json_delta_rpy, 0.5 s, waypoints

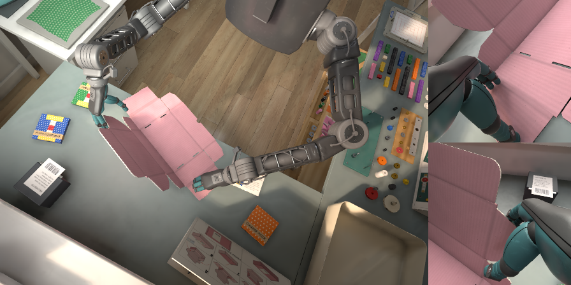R 620 -245 950, -17 48 -86, 97 -4 -22, 65, tips 15 7 125, 21 87 126, 4 86 125, -12 87 122. L 595 143 797, -3 -8 -100, -75 66 -3, 89, tips 17 6 124, 21 -98 125, 4 -98 126, -12 -98 122. Base. Camera 831 167 1814, -36 -8 -93, -53 84 13

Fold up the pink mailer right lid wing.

{"right": {"position": {"x": -94.0, "y": 47.2, "z": 21.3}, "rotation": {"roll": 4.6, "pitch": -0.9, "yaw": -0.5}, "thumb": {"thumb_x": -0.1, "thumb_y": 0.6, "thumb_z": 0.0}, "index": {"index_x": 0.2, "index_y": -0.9, "index_z": -0.7}, "middle": {"middle_x": 0.0, "middle_y": 0.4, "middle_z": 0.1}, "ring": {"ring_x": 0.0, "ring_y": -0.4, "ring_z": 0.0}}, "left": {"position": {"x": -4.7, "y": 3.3, "z": -19.6}, "rotation": {"roll": 0.7, "pitch": 1.4, "yaw": -0.2}, "grip": 0.82, "thumb": {"thumb_x": -8.9, "thumb_y": -10.2, "thumb_z": 0.5}, "index": {"index_x": 0.0, "index_y": -0.2, "index_z": 0.0}, "middle": {"middle_x": -1.9, "middle_y": -13.1, "middle_z": -0.3}, "ring": {"ring_x": 0.0, "ring_y": -0.2, "ring_z": 0.0}}, "base": {"forward": 0.2, "left": 0.0, "turn_left": 0.0}}
